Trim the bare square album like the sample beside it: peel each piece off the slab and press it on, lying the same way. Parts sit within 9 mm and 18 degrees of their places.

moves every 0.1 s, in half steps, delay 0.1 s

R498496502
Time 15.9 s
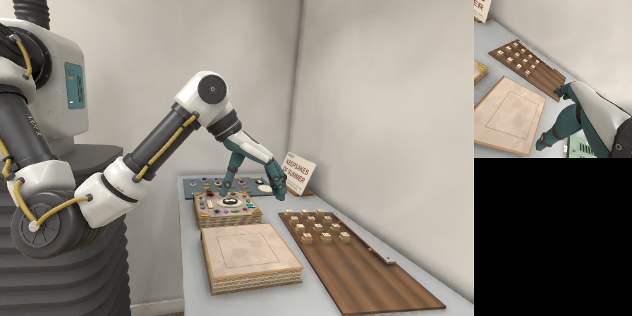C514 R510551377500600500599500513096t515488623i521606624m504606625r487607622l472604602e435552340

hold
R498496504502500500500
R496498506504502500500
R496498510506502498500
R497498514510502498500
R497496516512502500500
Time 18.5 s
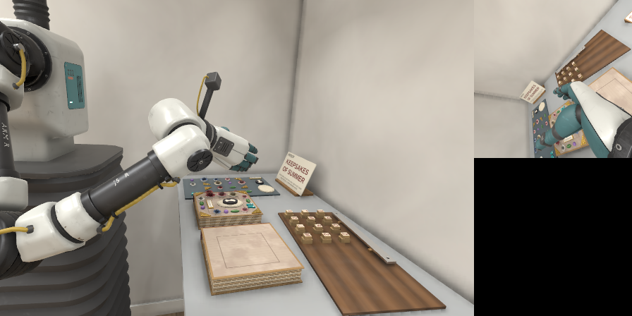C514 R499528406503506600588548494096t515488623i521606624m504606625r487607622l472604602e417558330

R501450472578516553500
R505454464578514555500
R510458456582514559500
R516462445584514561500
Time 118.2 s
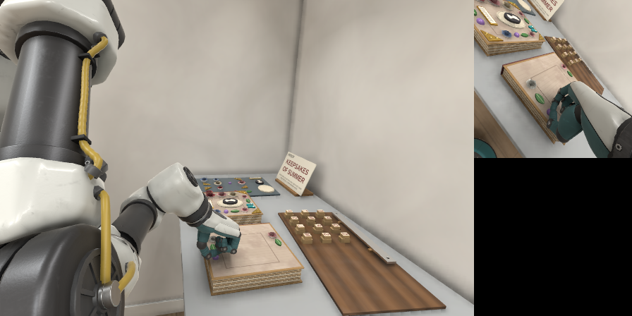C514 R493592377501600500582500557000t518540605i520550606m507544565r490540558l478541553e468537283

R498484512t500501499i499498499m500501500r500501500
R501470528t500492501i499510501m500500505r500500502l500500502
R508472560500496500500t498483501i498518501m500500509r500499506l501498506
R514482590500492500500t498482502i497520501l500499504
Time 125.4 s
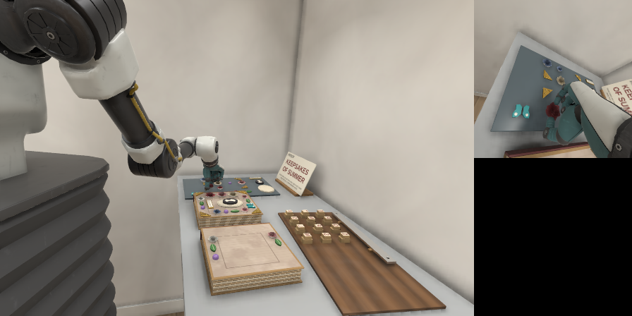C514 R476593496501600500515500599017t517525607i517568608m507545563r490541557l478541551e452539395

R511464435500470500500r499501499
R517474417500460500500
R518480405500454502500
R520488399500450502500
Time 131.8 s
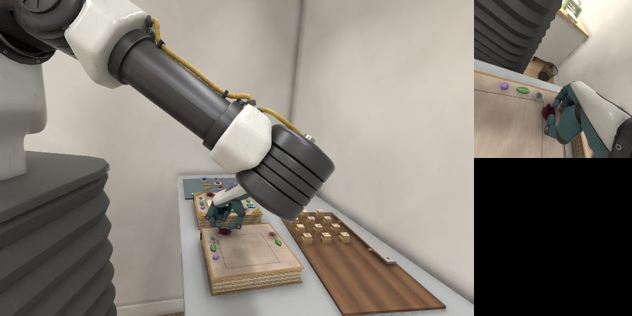C514 R496590405500600500401500516007t517530607i518561608m506544574r490540566l479539560e515524328

Rt500502499i501496499m500500499r500500499l500500499
R498498500t499500499i500499499m500500499
R498504500t500503499i501497499r500500499
R498510500t500501500i500502500m500500501r500500501
R498510502r500500501
R498510500
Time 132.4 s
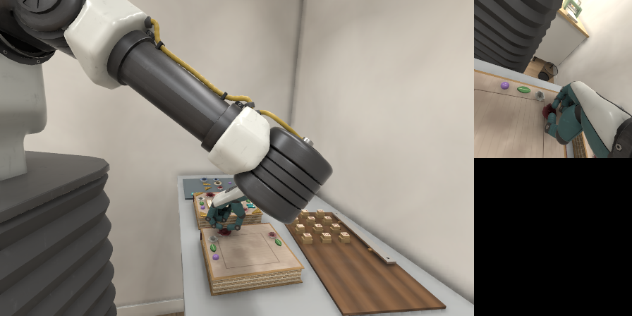C514 R496591405500600500401499516003t518533605i519558606m506544573r490540565l479539559e514526328

Rt500500501i499503502
R498508500i499503503
Ri499501502r500500499
Rt500502501i500499501m500500498r500500498l500500499
Rt500504500i500497500m500500497r500500497l501500497
R498504502m500500497r500500497
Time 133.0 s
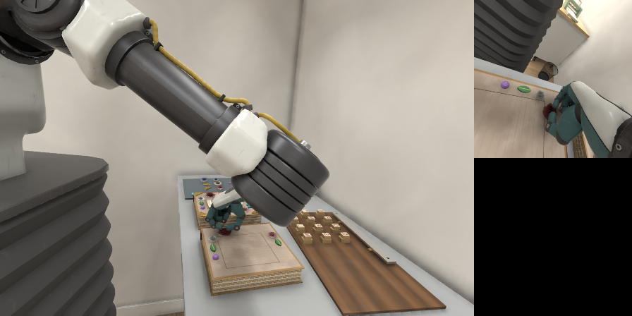C514 R496591405500600501401500516001t518535604i519558605m506544573r490540565l478539559e514526328

R498498500t501502501i500498501m500500497r500500497l501501497
R498488510500504500500t500500501i499501501l500500499
R497478526500510500500t500494503i499507502m500500501r500500501l500500501
R492474558500522500500t499488502i498512502m500499503r500500502l500499502
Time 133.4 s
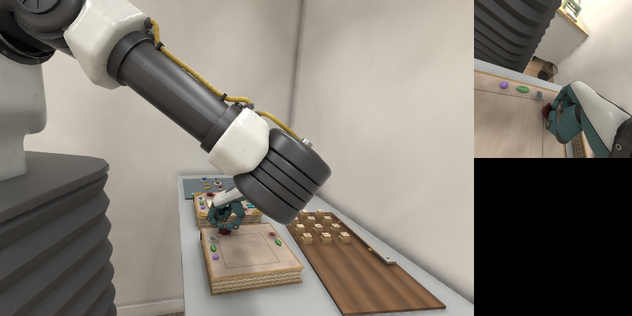C514 R496590407500600500402500519000t518536605i519558606m506544570r490540562l479539556e514526329

R488484593500534500500t499487501i498513501l500499502
R483494617500542500500m500500502r500500502l500500502
R477498629500546498500m500501502r500500502
R473496629500548498500i500501500
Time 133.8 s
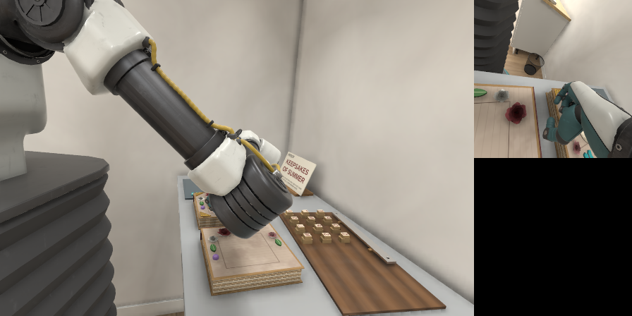C514 R493588428500600500410500544019t517523606i517571607m506543573r490540565l479539558e501541343

R467496627500548498500l500500501
R463496624500546498500
R459498618500542498500
R454498614502542498500
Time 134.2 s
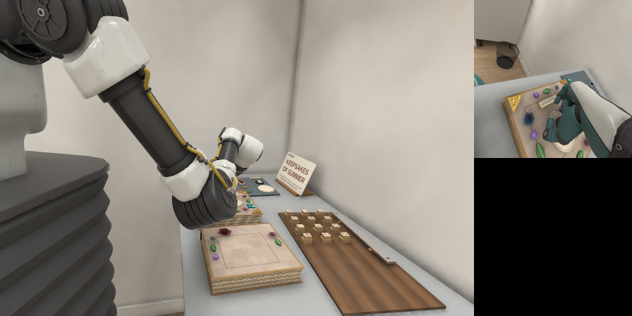C514 R486588454500600499428500570019t517523606i517571607m506544574r490540566l478539559e482549364

R448498614502544498500
R442496610502544498500
R436496607500542498500
R432498601500542498500
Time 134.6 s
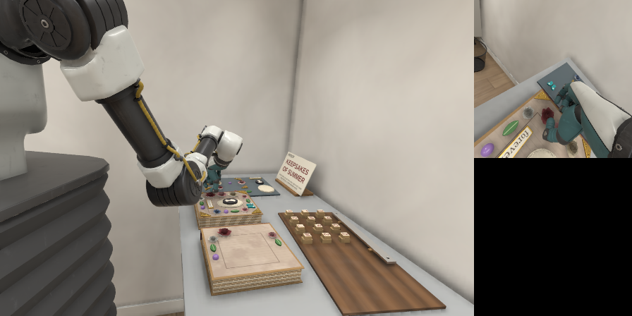C514 R477588474499600499449500586019t517523606i517571607m506544574r490540566l478539559e468549378

R430498595502542498500
R439502574502534498500
R456510550502524498500
R477520523502514498500
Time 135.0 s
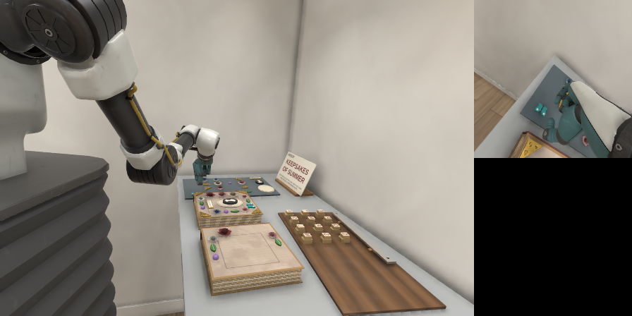C514 R464588491499600499472501596019t517523606i517571607m506544574r490540566l478539559e452542392

R490524506
R498522500
R500518498
R498510498
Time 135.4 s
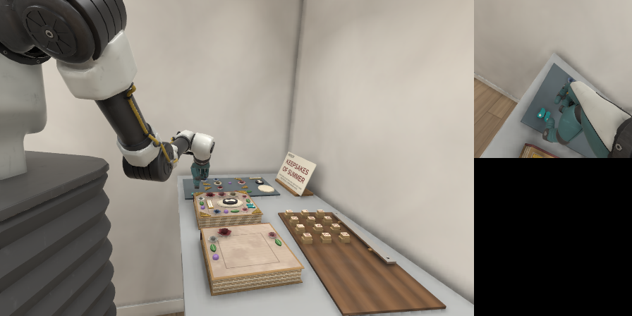C514 R462593493500600499476500597019t517523606i517571607m506544574r490540566l478539559e449541394

R498502498
hold
hold
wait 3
R498496496
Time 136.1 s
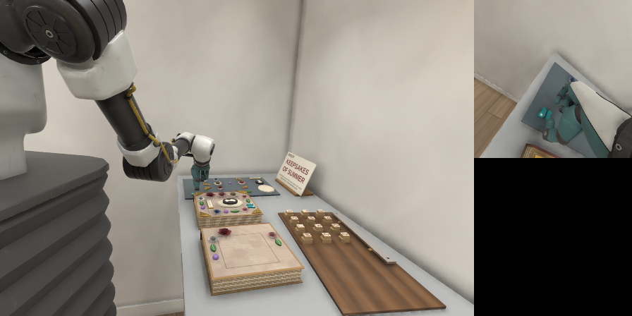C514 R462595493500600500476500597019t517523606i517571607m506544574r490540566l478539559e449541394

hold
hold
hold
R498506498
R498518496
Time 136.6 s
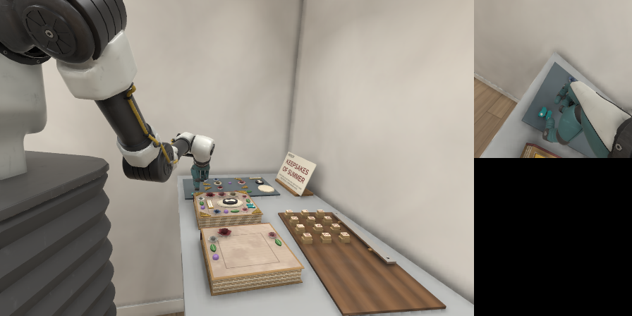C514 R462595493500600500476500597019t517523606i517571607m506544574r490540566l478539559e449541394

R498524496
R498524496
R498518498
R498512498
